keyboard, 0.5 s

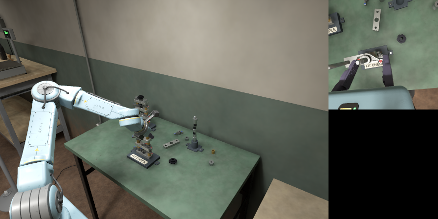R -94 600 864, 37 81 45, 76 1 -65, 58. Base. Camera 767, -2 47 88, 100 5 0

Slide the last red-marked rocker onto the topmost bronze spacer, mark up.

> d2 r2 s2 z12
